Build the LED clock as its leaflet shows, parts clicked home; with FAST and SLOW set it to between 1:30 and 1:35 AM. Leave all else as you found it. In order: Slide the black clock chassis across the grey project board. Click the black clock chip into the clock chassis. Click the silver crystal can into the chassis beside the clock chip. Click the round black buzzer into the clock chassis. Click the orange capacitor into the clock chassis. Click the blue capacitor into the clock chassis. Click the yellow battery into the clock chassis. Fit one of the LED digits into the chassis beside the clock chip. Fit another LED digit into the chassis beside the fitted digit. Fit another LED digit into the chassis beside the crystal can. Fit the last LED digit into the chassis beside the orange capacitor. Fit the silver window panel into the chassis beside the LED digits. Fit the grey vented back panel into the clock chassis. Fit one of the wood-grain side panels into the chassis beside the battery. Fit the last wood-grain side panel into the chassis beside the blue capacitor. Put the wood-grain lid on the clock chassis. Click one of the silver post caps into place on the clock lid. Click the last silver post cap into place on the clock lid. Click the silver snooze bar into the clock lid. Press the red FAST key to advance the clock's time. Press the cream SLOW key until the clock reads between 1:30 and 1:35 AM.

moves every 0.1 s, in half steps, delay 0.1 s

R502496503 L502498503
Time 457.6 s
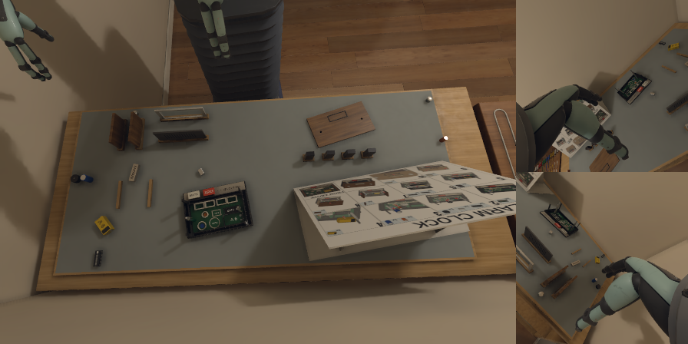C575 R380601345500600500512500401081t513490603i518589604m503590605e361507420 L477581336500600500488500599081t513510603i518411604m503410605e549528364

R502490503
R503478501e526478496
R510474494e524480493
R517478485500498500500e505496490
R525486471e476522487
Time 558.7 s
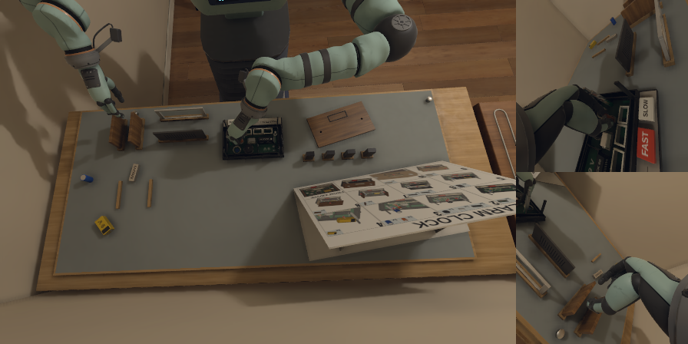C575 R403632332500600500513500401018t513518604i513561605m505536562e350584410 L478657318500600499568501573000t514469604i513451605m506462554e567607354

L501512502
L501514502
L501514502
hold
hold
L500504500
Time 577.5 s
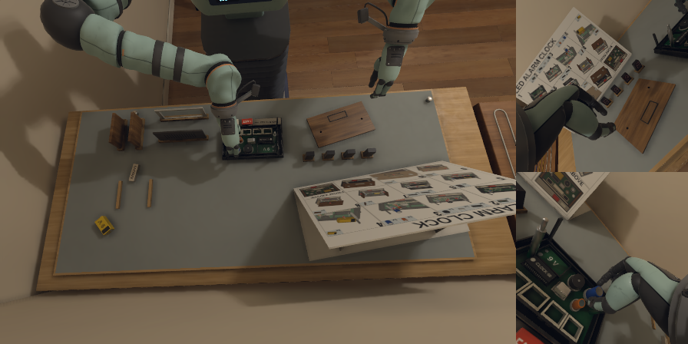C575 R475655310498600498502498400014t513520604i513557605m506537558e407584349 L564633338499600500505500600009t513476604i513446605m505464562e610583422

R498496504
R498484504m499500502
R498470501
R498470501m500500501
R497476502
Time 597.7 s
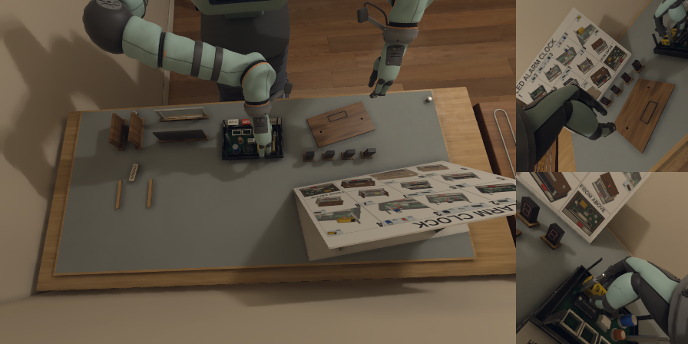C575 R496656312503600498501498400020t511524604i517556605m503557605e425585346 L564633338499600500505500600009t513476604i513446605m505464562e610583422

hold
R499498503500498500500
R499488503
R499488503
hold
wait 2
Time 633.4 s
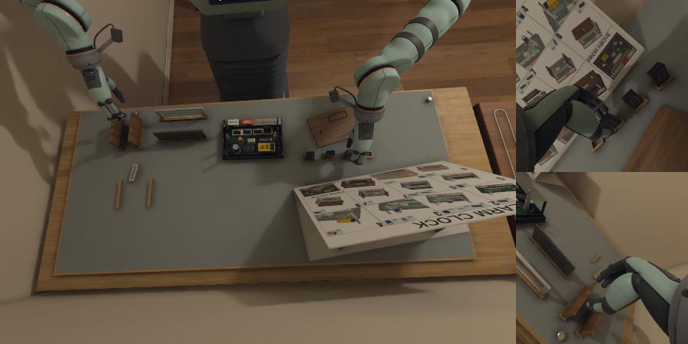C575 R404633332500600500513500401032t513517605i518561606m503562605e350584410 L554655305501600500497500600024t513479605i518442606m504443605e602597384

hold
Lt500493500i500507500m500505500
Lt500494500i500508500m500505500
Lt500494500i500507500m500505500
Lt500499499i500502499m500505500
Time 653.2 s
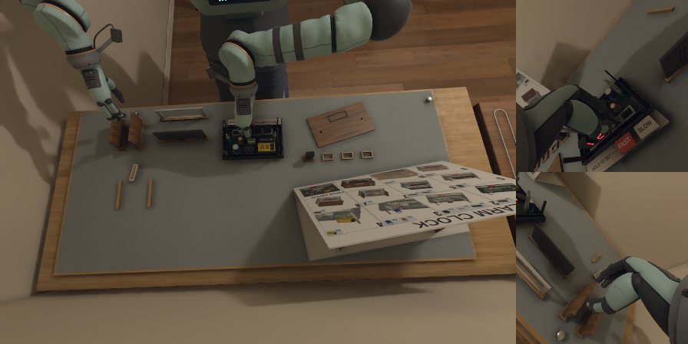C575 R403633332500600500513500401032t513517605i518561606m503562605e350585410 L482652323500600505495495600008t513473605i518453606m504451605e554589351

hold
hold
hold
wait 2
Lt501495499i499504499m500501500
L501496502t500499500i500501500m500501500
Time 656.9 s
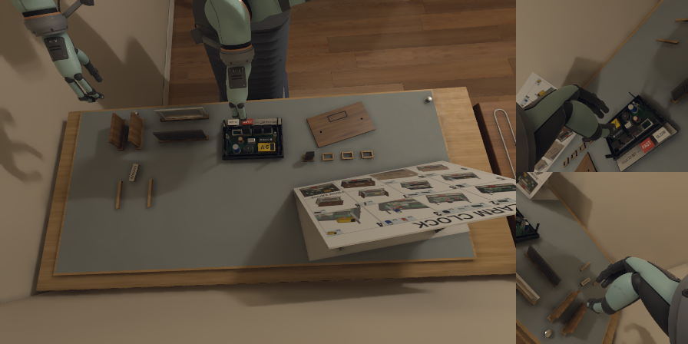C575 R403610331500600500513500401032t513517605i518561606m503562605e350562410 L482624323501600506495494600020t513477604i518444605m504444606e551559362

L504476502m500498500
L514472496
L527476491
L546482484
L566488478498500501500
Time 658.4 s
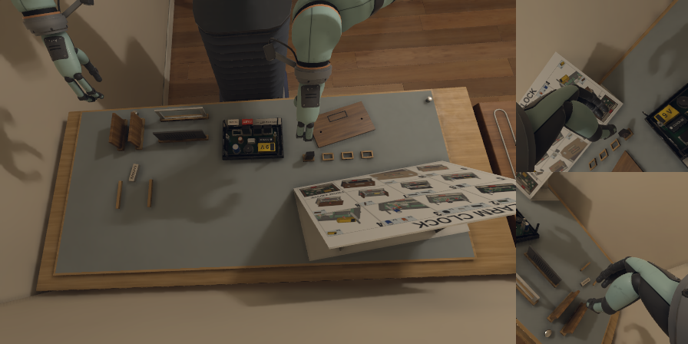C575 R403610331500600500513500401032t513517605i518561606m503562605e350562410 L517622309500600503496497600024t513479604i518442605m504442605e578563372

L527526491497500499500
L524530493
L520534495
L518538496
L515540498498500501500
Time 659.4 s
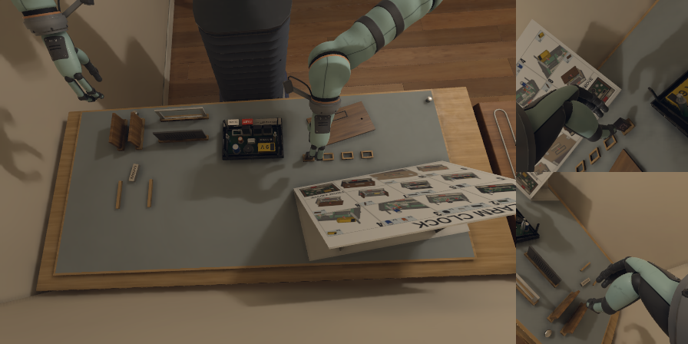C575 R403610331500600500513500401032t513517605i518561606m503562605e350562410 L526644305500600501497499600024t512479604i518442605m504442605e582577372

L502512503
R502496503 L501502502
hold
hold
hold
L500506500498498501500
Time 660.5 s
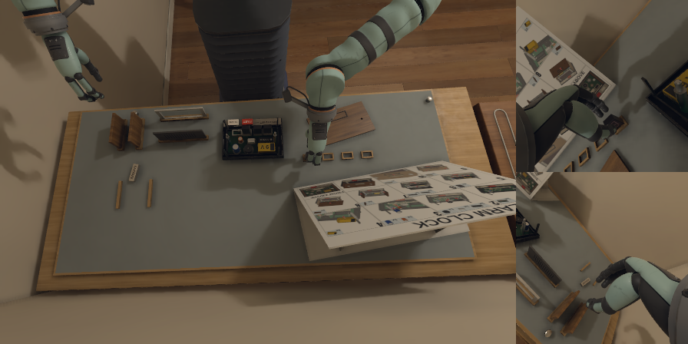C575 R404610332500600500513500401032t513517605i518561606m503562605e350562410 L526652305500600500496500600024t512479604i518442605m504442605e581582372

L501506502
hold
hold
Lt500498500i500503500m500503500
Lt500495500i500505500m500505500
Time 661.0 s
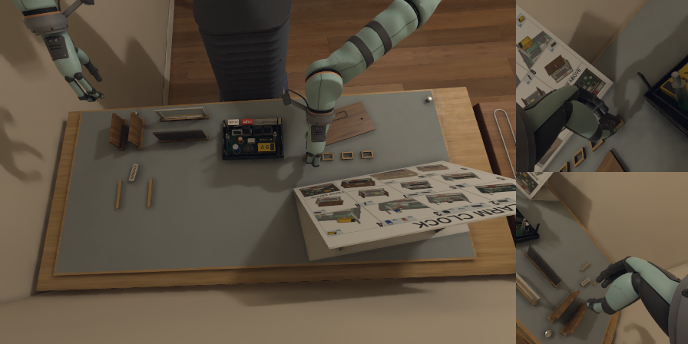C575 R404610332500600500513500401032t513517605i518561606m503562605e350562410 L526655305500600500496500600024t512479604i518442605m504442605e581584371

Lm500505500
Lt500496500i500505500m500505500
Lt500497500i500505500m500505500
Lt500497500i500505500m500506500
Lt500497500i499506500m500506500
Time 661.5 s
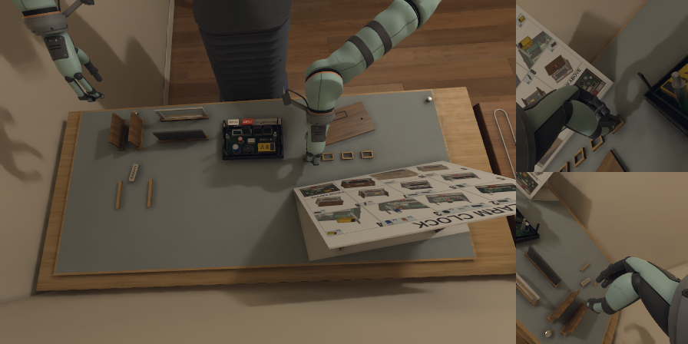C575 R404610332500600500513500401032t513517605i518561606m503562605e350562410 L526655305500600500496500600012t513474604i518449605m504449606e581584371

Lt500501500i499503500m500501499
Lt500496499i499502499m500501499
Lt501490497i500504498m500502498
hold
Li500505498m500503499
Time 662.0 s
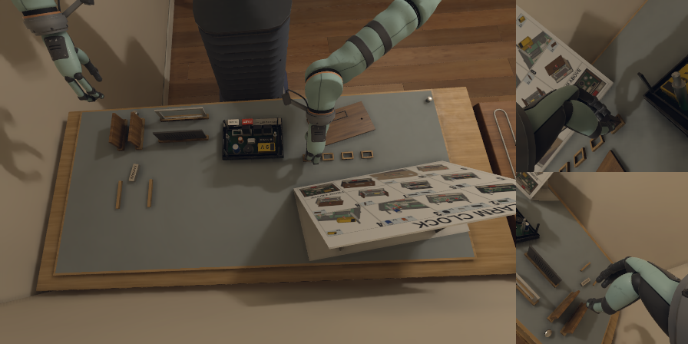C575 R404610332500600500513500401032t513517605i518561606m503562605e350562410 L526655305500600500496500600009t513473604i517452606m504452605e581584371

Lm500504499
hold
hold
hold
L501488502
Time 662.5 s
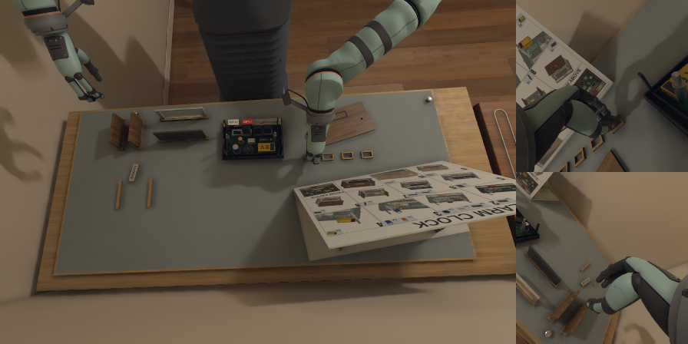C575 R404610332500600500513500401032t513517605i518561606m503562605e350562410 L526655305500600500496500600008t513473604i518452605m503452606e581584371

L501476502e500482500
L499466503
L499460505
L496452505
L491448505
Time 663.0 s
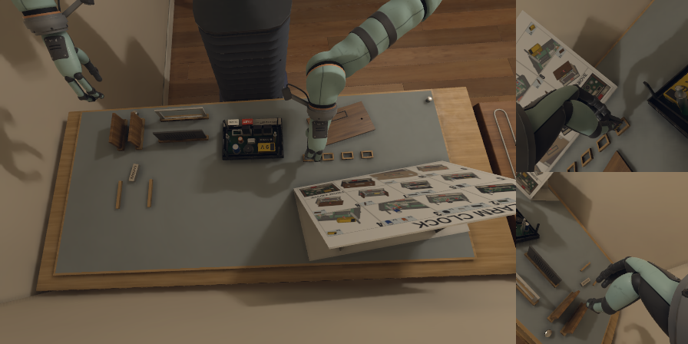C575 R404610332500600500513500401032t513517605i518561606m503562605e350562410 L526648305500600500496500600008t513473604i518452605m503452606e581579372

L484450508
L478454511
L475458513
L471464513500502500500
L463470516
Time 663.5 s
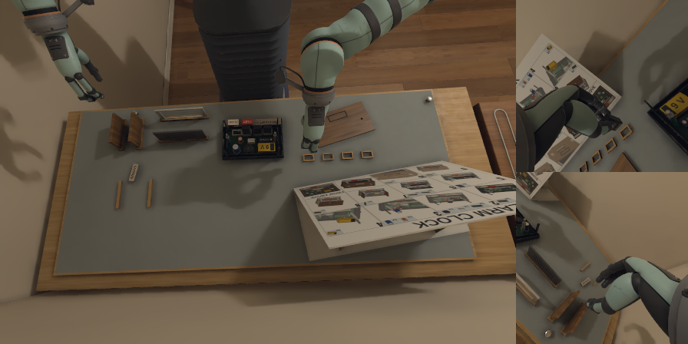C575 R404610332500600500513500401032t513517605i518561606m503562605e350562410 L521636307500600500496500600008t513473604i518452605m503452606e580573372

L456472520
L453476519
L450482521e464484482
L446488523500502500500
L442492524
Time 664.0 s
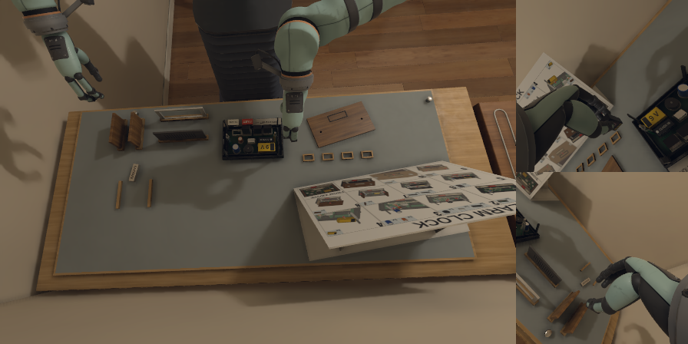C575 R404610332500600500513500401032t513517605i518561606m503562605e350562410 L508629311500600500497500600008t513473604i518452605m503452606e573568368

L438496526
L435500528
L437506527
L442510524501502502500
L450514521t499492498
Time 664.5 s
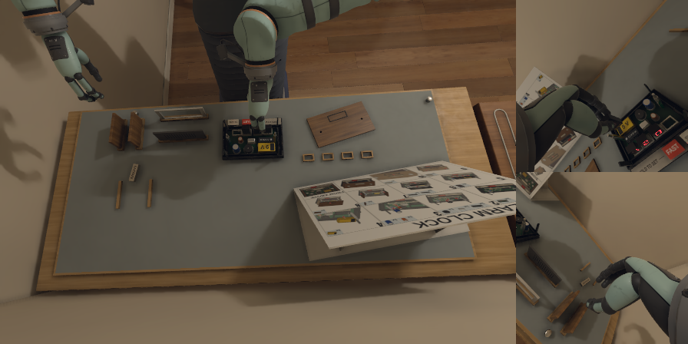C575 R403610332500600500513500401032t513517605i518561606m503562605e350562410 L490630318500600500497500600008t513473604i518452605m503452606e560567363

L458516519
L465520516
L471526513
L477530512
L483534510
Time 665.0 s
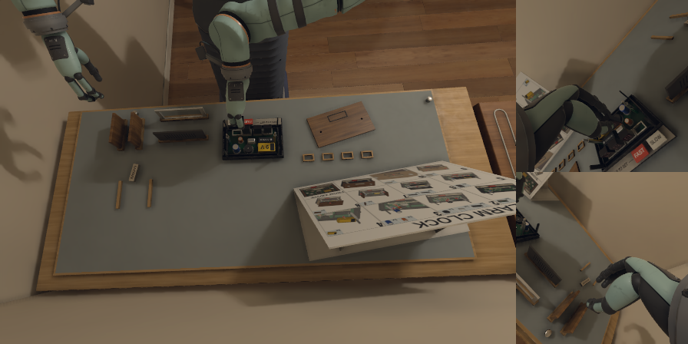C575 R403610332500600500513500401032t513517605i518561606m503562605e350562410 L478636322500600500498500600008t512473604i518452605m503452606e549571360

L488538507
L494540506
L499534505500502500500
L501520502
L501508502
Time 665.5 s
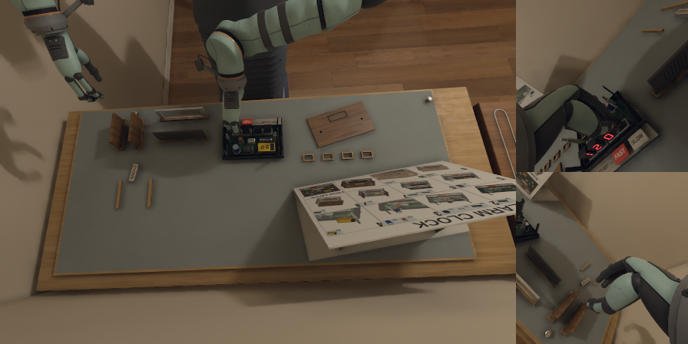C575 R403610332500600500513500401032t513517605i518561606m503562605e350562410 L475647324500600500499500600008t512473604i518452605m503452606e545578359

hold
hold
hold
hold
L500500500505498497500
L497502499508498493500
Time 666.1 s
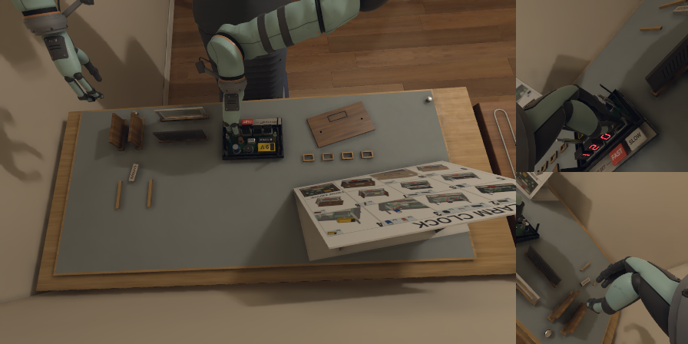C575 R403610332500600500513500401032t513517605i518561606m503562605e350562410 L475648323500600500499500600008t512473604i518452605m503452606e545579359

L498502501506500494500t501492498
L501504502
L502506503
L502504503
L501504502
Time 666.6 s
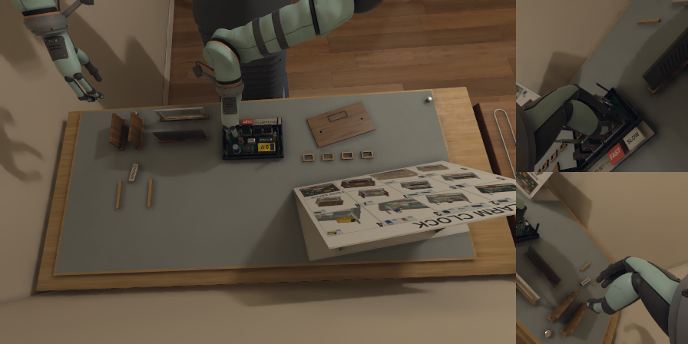C575 R403610332500600500513500401032t513517605i518561606m503562605e350562410 L474650323504600505498495600008t512473604i518452605m503452606e542580358

L503506501
L503506501
L501504502
hold
hold
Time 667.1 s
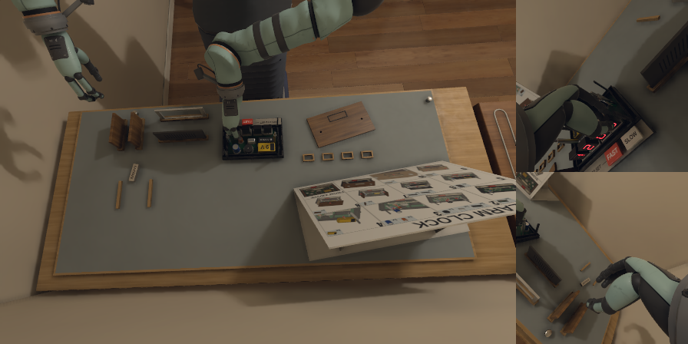C575 R404610332500600500513500401032t513517605i518561606m503562605e350562410 L475652323503600505498496600008t512473604i518452605m503452606e542581358

hold
hold
hold
Lt500496499i500502499m500502499
Lt500501500i500501500m500501500
Li500499500m500499500
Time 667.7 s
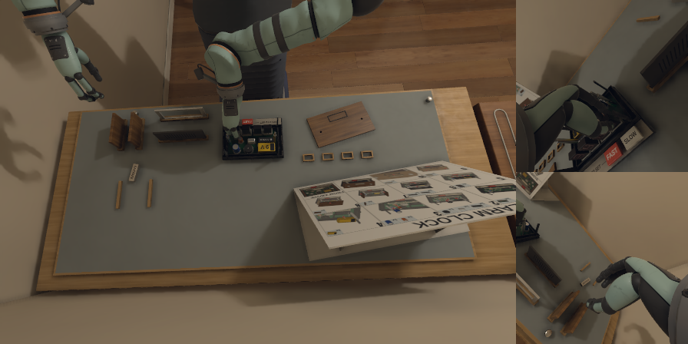C575 R404610332500600500513500401032t513517605i518561606m503562605e350562410 L475652323503600505498495600009t512473604i518452605m503452606e542581358

L503498501t500501500i500498500m500498500
Lt500502500i500497500m500497500
Lt500503500i500496500m500497500
L501496502t500504500i500492500m500494500
Lt501501500i500492500
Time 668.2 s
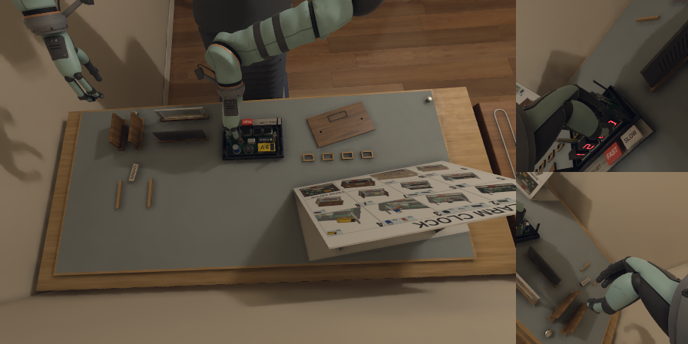C575 R403610332500600500513500401032t513517605i518561606m503562605e350562410 L475652323503600504498496600015t512477605i518450605m503449606e542581358

Li500493500
Li500495500
hold
hold
L501490502i501499501
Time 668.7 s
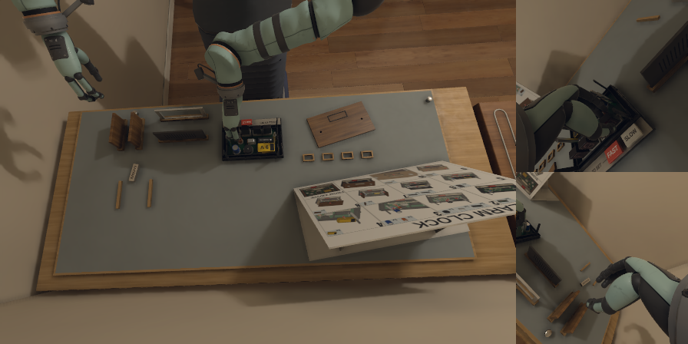C575 R404610332500600500513500401032t513517605i518561606m503562605e350562410 L475652323503600505498495600022t513477605i517442605m503444606e542581358

L501476502i501500501e500482500
L501468502e500476500
L501472502i500502500m500500499
L501480502i500502500
L502490503i500502500
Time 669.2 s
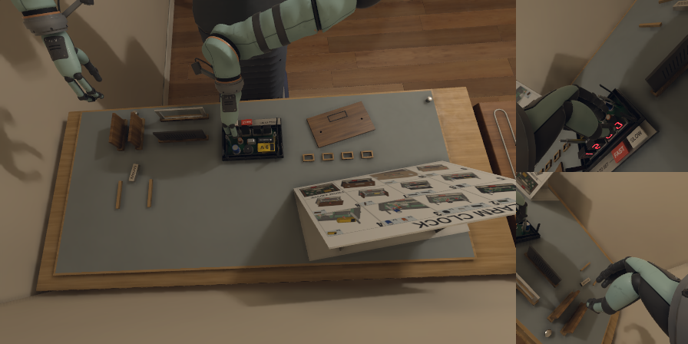C575 R403610332500600500513500401032t513517605i518561606m503562605e350562410 L474647323503600505498496600021t513477605i518442606m503444605e542577358

hold
hold
hold
hold
R504484502t500505500i499494500m500495500 L504480502
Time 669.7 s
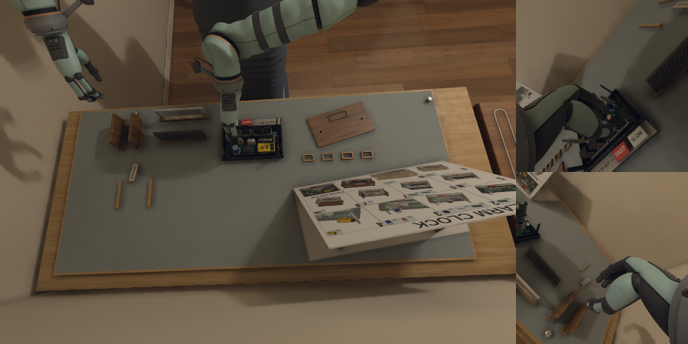C575 R403610332500600500513500401032t513517605i518561606m503562605e350562410 L475646323504600505498495600021t513477605i518444606m503444605e543576358

R508474505 L505464501
R524476509t500505500m500495500 L509458504
R541484513498502501500t500505499i500496499m500498499 L516458507499500503500
R556490515t501513497i500491498m500496499 L525462506
R566496516500504500500t500502500i500498500m500499500 L534466505500502500500
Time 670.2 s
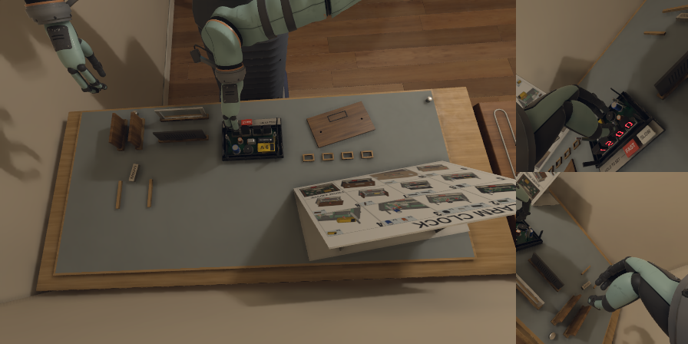C575 R410606333500600500512500401018t513524604i517554605m503556605e351562408 L477637324502600504498496600021t513477605i518444606m503444605e546571359

R559498516t500506499i500496499m500497500 L540470508
R549500515t499494502i500505501m500501501 L546474510
R542504514500502500500t500495501 L553476510498500501500
R537510510t500495501 L561478512
R534516510 L575482515500502500500
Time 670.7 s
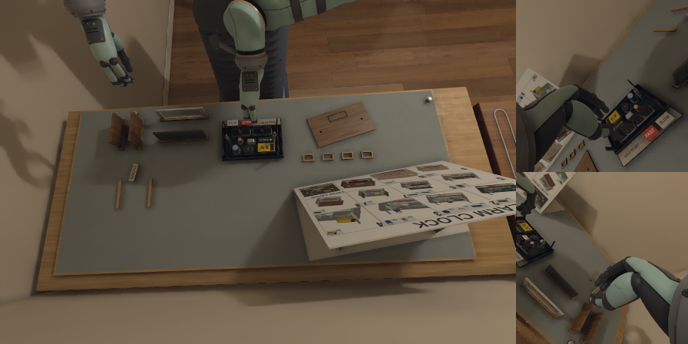C575 R424607337500600500509500400017t513525605i517554605m503555605e355564397 L489630326502600503499497600021t513477605i518444606m503444605e558566362

R530524510500502500500 L588486517500502500500
R527530509 L596490519500502500500
R523534507500502500500 L600494519500502500500
R520540506 L603498519
R516546507500502500500 L603498519498502501500
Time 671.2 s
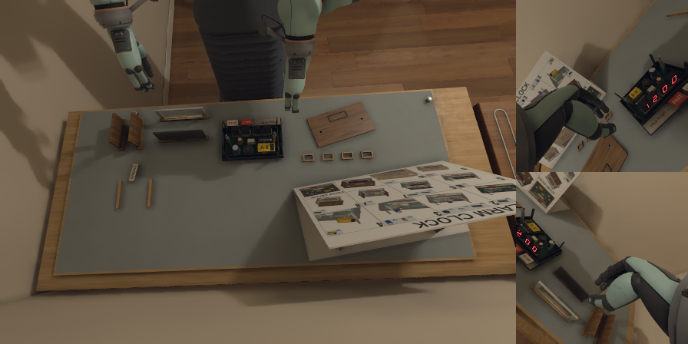C575 R431616338500600500508500400019t513524605i517555605m503555606e358568389 L515628330501600502502498600021t513477605i518444606m503444605e581564374

R513550506 L603498519
R510554505500502500500 L603498519
R508560505500504500500 L602498518500502500500e557492587
R507562503 L600500519e549490588
R504558502498502501500e508548490 L593500518e536492581
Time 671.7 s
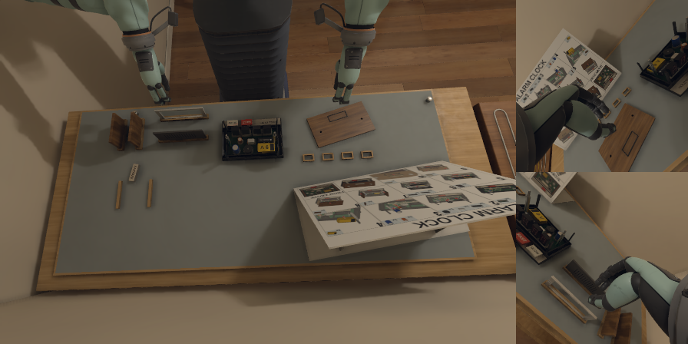C575 R434632339500600500505500400019t513524605i517555605m503555606e361578384 L543628335500600501504499600021t513477605i518444606m503444605e602564397

R501550502498502501500 L585502516498500501500
R499536503500502500500 L569508514498502501500
R499520503 L553512510
R499510503 L532516506
L512514504
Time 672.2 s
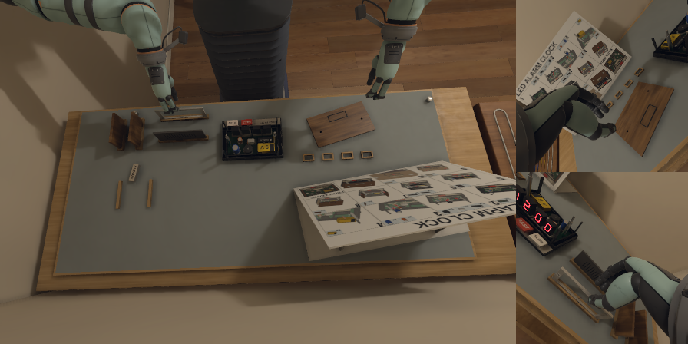C575 R434643339500600500504500400019t513524605i517555605m503555606e362587382 L563631338499600500505500600021t513477605i518444606m503444605e609563416

L502508503
R498496501
hold
L498496501
hold
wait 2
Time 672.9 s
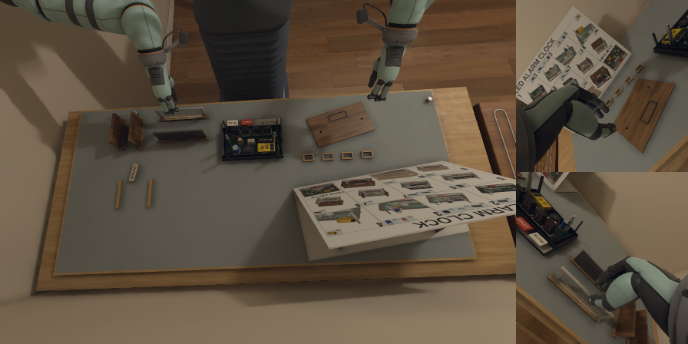C575 R434643339500600500504500400019t513524605i517555605m503555606e362587382 L564633338500600500505500600021t513477605i518444606m503444605e609563416

hold
hold
L497496502
hold
hold
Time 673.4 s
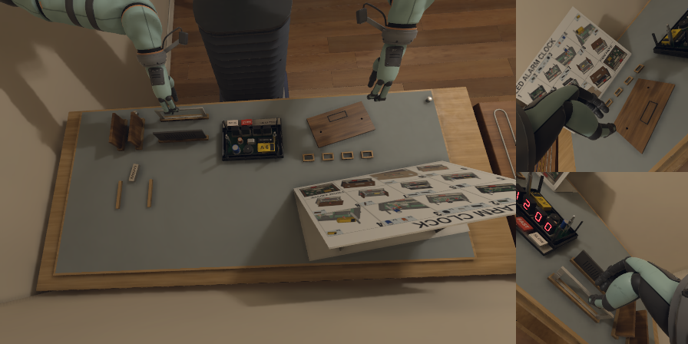C575 R434643339500600500504500400019t513524605i517555605m503555606e362587382 L563633338500600500505500600021t513477605i518444606m503444605e609563416

hold
R498508501
R498518501
R498522501
R499522503
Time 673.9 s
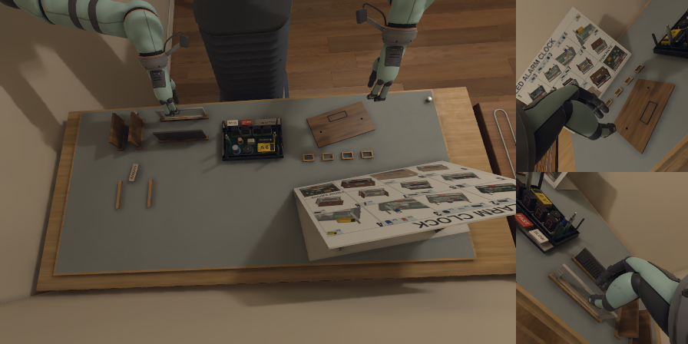C575 R434646339500600500504500400019t513524605i517555605m503555606e362588382 L563633338500600500505500600021t513477605i518444606m503444605e609563416

R499518503
R500514500
hold
R499500503
hold
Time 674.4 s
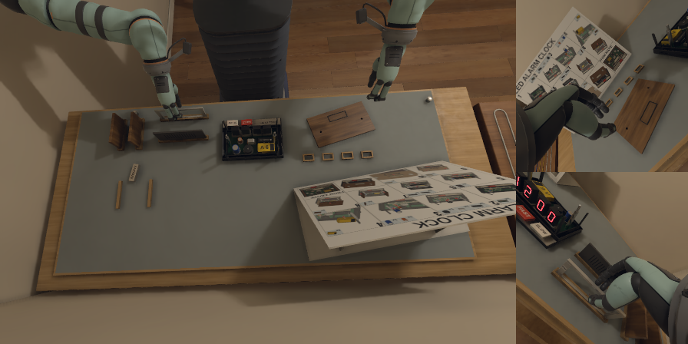C575 R434650339500600500504500400019t513524605i517555605m503555606e362592382 L563633338500600500505500600021t513477605i518444606m503444605e609563416

Rt500506500i500495500m500494500
hold
Rt500506500i500494500m500494500
Rt500505500i500494500m500494500
Rt500505500i500494500m500494500
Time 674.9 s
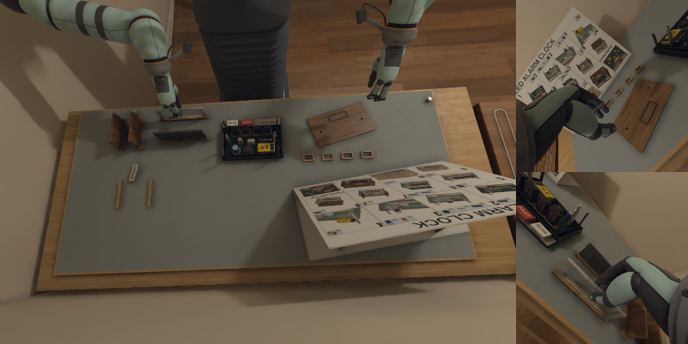C575 R434650339500600500504500400007t513530605i517550606m503549606e362592383 L563633338500600500505500600021t513477605i518444606m503444605e609563416

Rt500505500i500494500m500494500
Rt500503499i500498499m500498499
Rt500507497i500496498m500498498
Rt501510496i500496497m500497497
hold
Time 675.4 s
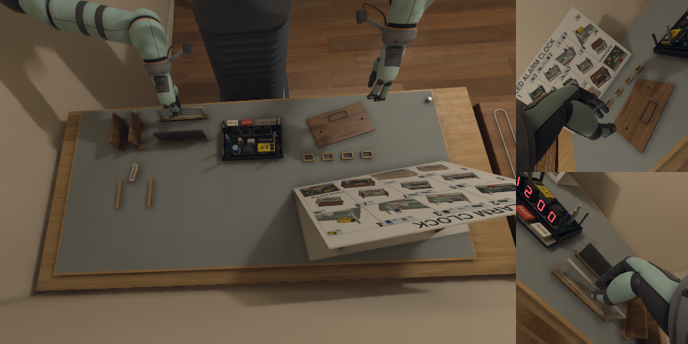C575 R434650339500600500504500400001t513532605i518546606m503546606e362592383 L563633338500600500505500600021t513477605i518444606m503444605e609563416

Rt501510497i499494498m501496498
hold
Rt501509497
hold
hold
